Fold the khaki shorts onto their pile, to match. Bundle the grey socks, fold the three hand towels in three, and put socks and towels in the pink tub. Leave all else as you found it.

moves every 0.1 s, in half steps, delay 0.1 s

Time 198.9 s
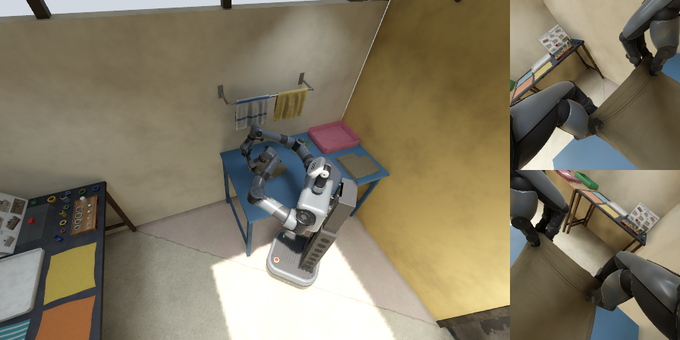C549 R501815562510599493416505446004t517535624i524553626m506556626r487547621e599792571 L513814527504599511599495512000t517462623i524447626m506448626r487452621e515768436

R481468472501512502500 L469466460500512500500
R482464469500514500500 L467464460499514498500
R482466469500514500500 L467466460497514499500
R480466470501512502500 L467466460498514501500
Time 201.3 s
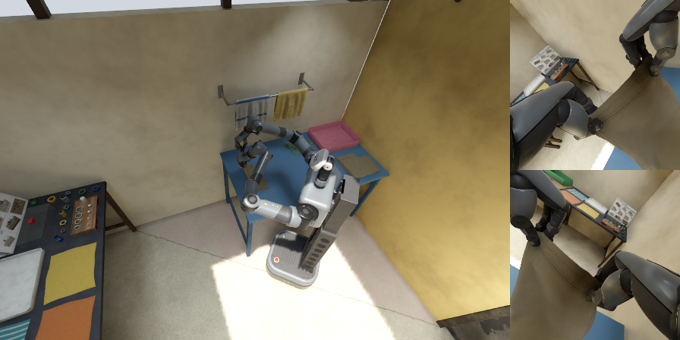C549 R491780545509599491406505467004t516535624i524553626m506556626r487547621e590769568 L496779508506599510599495488000t517461623i524447626m506448626r487452621e508746410

R499458503e501460502 L499458496e499458498
R499454503e500456500 L501456494e501456497
R501458502e500460500 L502458496e500460500
R501456504e501458502 L502458496e500458500
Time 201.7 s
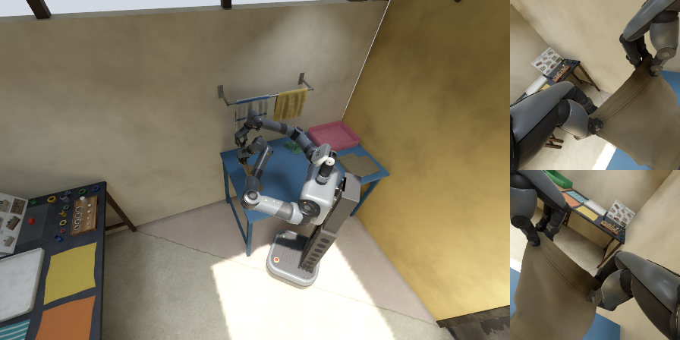C549 R491771544509599491406505467004t516535624i524553626m506556626r487547621e590760568 L496770508506599510599495488000t517461623i524447626m506448626r487452621e508738410

R501456504e501458502 L501458497e499458498
R501456504e501458502 L501458497e499458498
R499452503e500454500 L502452496e502454499
R499456503e500460500 L502458496e502460499
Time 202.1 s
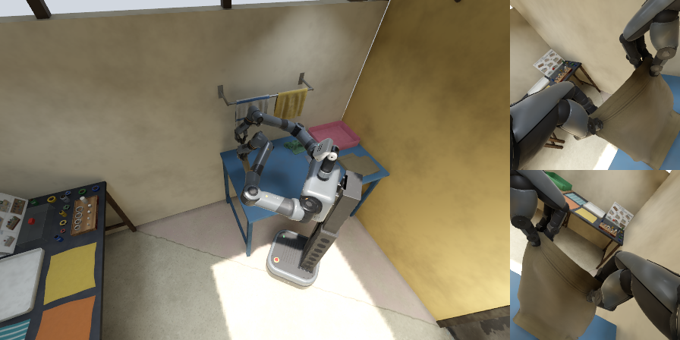C549 R491762545509599491406505467004t516535624i524553626m506556626r487547621e590751568 L496761508506599510599495488000t517461623i524447626m506448626r487452621e508729410

R502464503e501468502 L501466494e499466498
R501458504e501462502 L499462496e499462498
R499458503e501458502 L501460497e499458498
R499456503e501456502 L502456496e500456500
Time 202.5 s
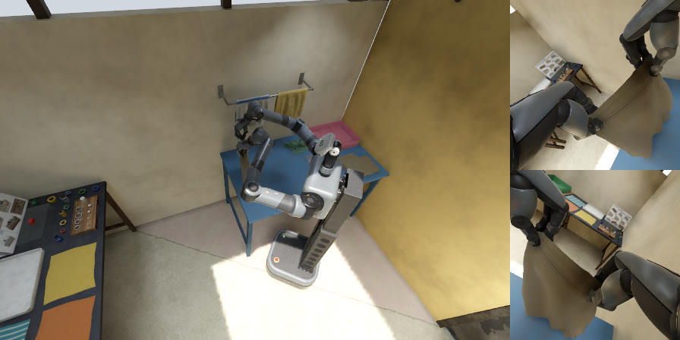C549 R491754545509599491406505467004t516535624i524553626m506556626r487547621e590742568 L496753508506599510599495488000t517461623i524447626m506448626r487452621e508720410

R502454503e500456500 L502456496e500456500
R502454503e501458502 L502456496e499456498
R499452503e500456500 L502456496e499456498
R499452503e500454500 L502454496e501454497
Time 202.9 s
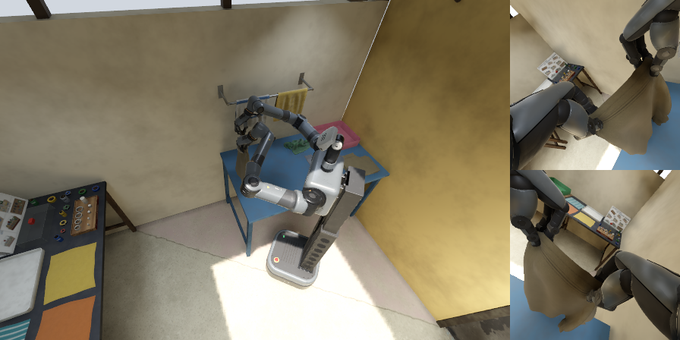C549 R491744544509599491406505467004t516535624i524553626m506556626r487547621e590733568 L496743508506599510599495488000t517461623i524447626m506448626r487452621e508711410

R501456504e501456502 L499456496e502456499
R501462504e503464501 L499462496e499464498
R501470504e504466502 L502472496e499466498
R499480503e504474502 L502482496e499474498
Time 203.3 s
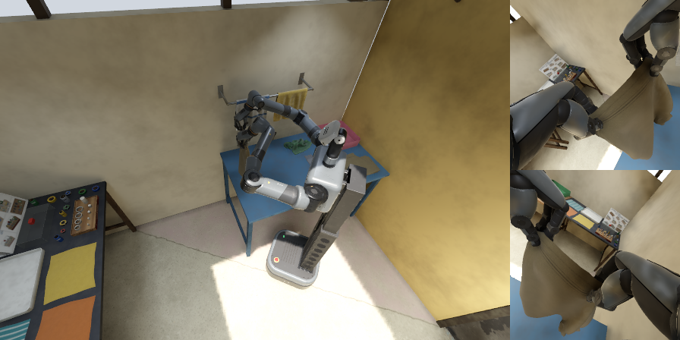C549 R491735545509599491406505467004t516535624i524553626m506556626r487547621e590724568 L496734508506599510599495488000t517461623i524447626m506448626r487452621e508702410

R502490503
hold
hold
hold
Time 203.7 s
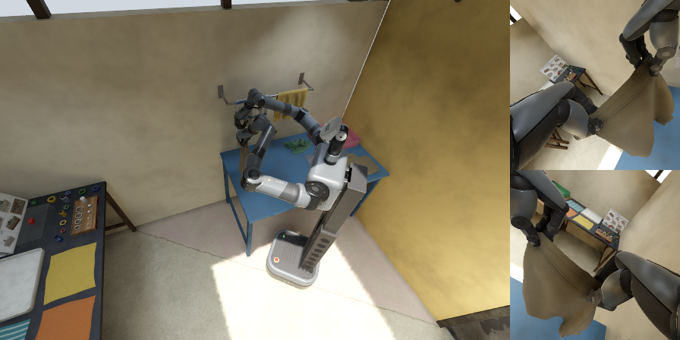C549 R491733544509599491406505467004t516535624i524553626m506556626r487547621e591721568 L496733508506599510599495488000t517461623i524447626m506448626r487452621e507699410

hold
hold
hold
hold
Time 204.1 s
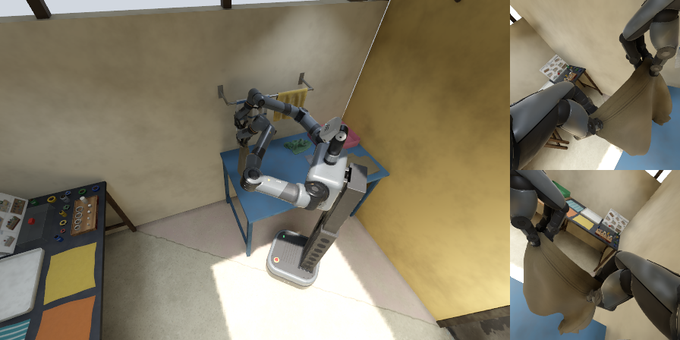C549 R491733545509599491406505467004t516535624i524553626m506556626r487547621e591721568 L496733508506599510599495488000t517461623i524447626m506448626r487452621e507699410

hold
hold
R499496503
hold
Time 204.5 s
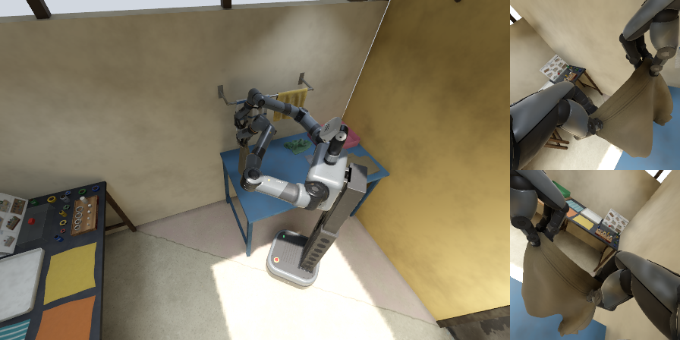C549 R491733545509599491406505467004t516535624i524553626m506556626r487547621e591721568 L496732508506599510599495488000t517461623i524447626m506448626r487452621e507699410

hold
hold
hold
hold
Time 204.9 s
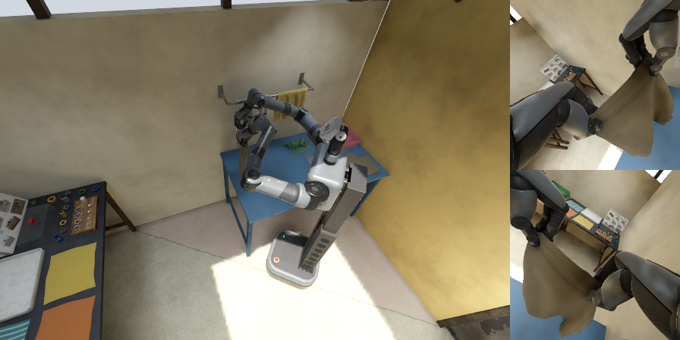C549 R491733544509599491406505467004t516535624i524553626m506556626r487547621e591721568 L496732508506599510599495488000t517461623i524447626m506448626r487452621e507699410

hold
hold
hold
hold
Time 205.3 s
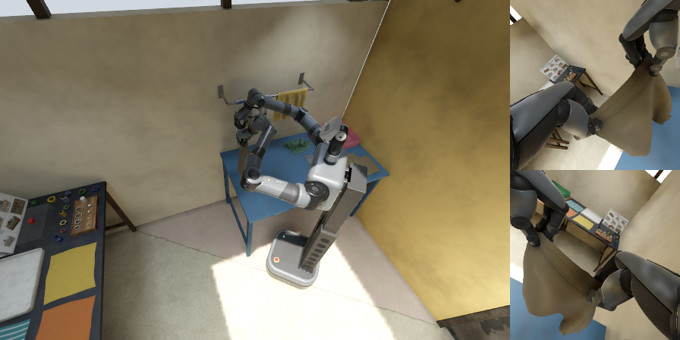C549 R491733544509599491406505467004t516535624i524553626m506556626r487547621e591721568 L496732508506599510599495488000t517461623i524447626m506448626r487452621e507699410

hold
hold
hold
hold
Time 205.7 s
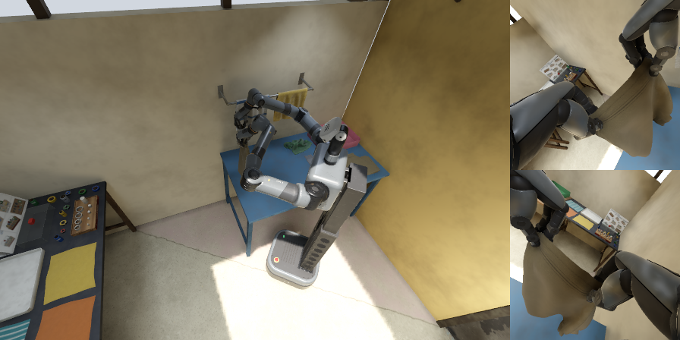C549 R491733544509599491406505467004t516535624i524553626m506556626r487547621e591721568 L496732508506599510599495488000t517461623i524447626m506448626r487452621e507699410

hold
hold
hold
hold
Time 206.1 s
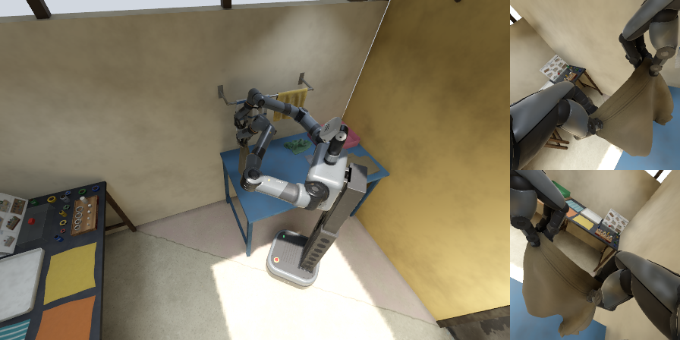C549 R491733544509599491406505467004t516535624i524553626m506556626r487547621e591721568 L496732508506599510599495488000t517461623i524447626m506448626r487452621e507699410

hold
hold
hold
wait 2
B493500502
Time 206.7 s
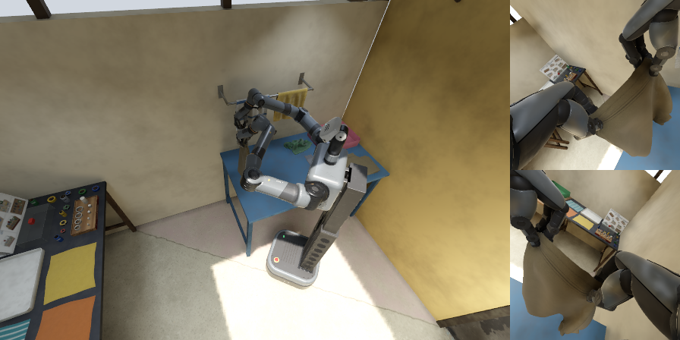C549 R491733544509599491406505467004t516535624i524553626m506556626r487547621e591721568 L496732508506599510599495488000t517461623i524447626m506448626r487452621e507699410

B483500506
B472500510
B461499514
B452499516
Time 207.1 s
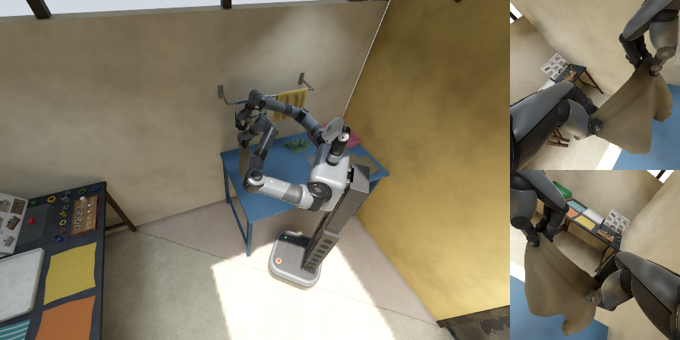C549 R494734541509599491406506465004t516535624i524553626m506556626r487547621e595721566 L499733505507599510599494490000t517461623i524447626m506448626r487452621e514699406

L514490489 B445499518
B440499518
B436499520
B435499521
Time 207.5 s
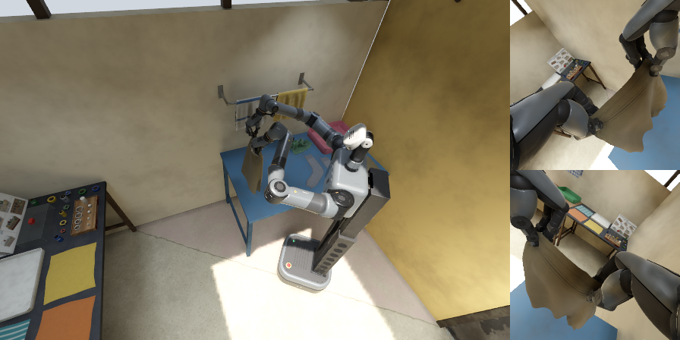C549 R513733525509599492408505460004t516535624i524553626m506556626r487547621e610721556 L520732489506599511600495495000t517461623i524447626m506448626r487452621e538698392

B435499521
B438499521
B442499519
B448499517
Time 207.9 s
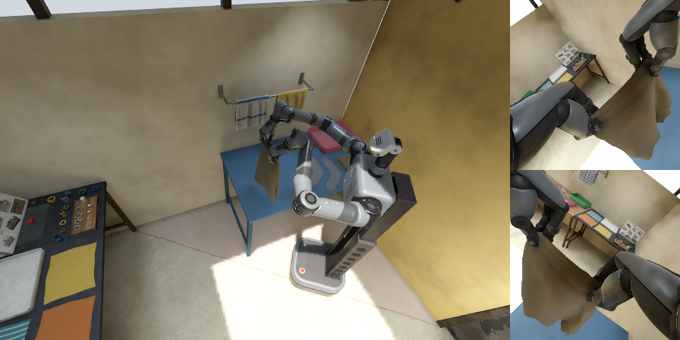C549 R535733509510599492411505455004t516535624i524553626m506556626r487547621e630721546 L544732474505599511600495502000t517461623i524447626m506448626r487452621e568698378

B456499514
B466499510
R491502508 B476500506
B488500502
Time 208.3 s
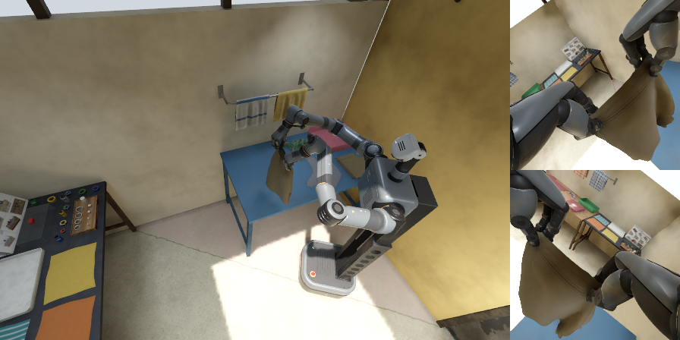C549 R551732498510599493413505450004t517535624i524553626m506556626r487547621e644721540 L562732463504599511600495506000t517461623i524447626m506448626r487452621e590698369

B497500499
B501500494
B502500486
B502500478
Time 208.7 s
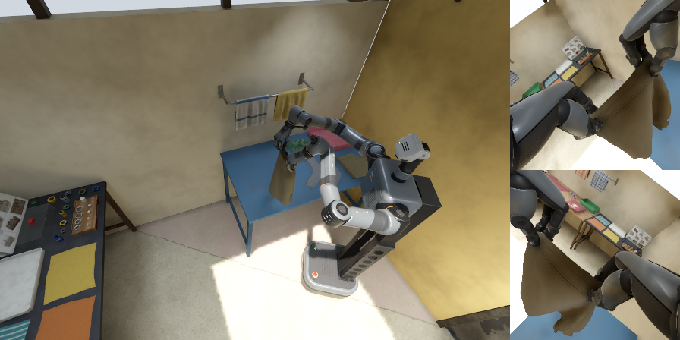C549 R553733498510599493413505451004t517535624i524553626m506556626r487547621e647721539 L564732463504599511600495506000t517461623i524447626m506448626r487452621e593698368

R507494507 L509496499 B502500471
L510496501 B502500464
R504496507501502502500 B503500458
R500498507 B503500452
